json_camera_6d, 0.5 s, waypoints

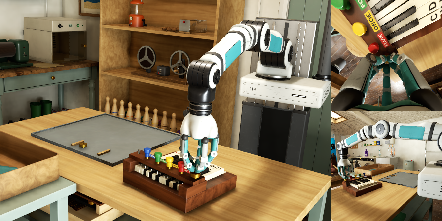R 83 150 1111, -5 96 26, 79 20 -57, 9, tips 0 -12 147, 12 -4 147, 8 10 147, -8 10 147, -12 -4 147. Base. Camera 1358, 5 -96 -26
{"arm": {"position": [0.083, 0.150, 1.111], "rotation": [0.605, -0.180, 0.776, 0.795, 0.199, -0.573], "gripper": 0.009, "thumb": [0.000, -0.012, 0.147], "index": [0.012, -0.004, 0.147], "middle": [0.008, 0.010, 0.147], "ring": [-0.008, 0.010, 0.147], "little": [-0.012, -0.004, 0.147]}, "base": [0.000, 0.000, 0.000]}

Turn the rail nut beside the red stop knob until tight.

{"arm": {"position": [0.083, 0.150, 1.111], "rotation": [-0.394, -0.264, 0.880, 0.917, -0.056, 0.394], "gripper": 0.009, "thumb": [0.000, -0.012, 0.146], "index": [0.011, -0.004, 0.147], "middle": [0.007, 0.010, 0.146], "ring": [-0.008, 0.010, 0.147], "little": [-0.013, -0.006, 0.147]}, "base": [0.000, -0.001, 0.000]}
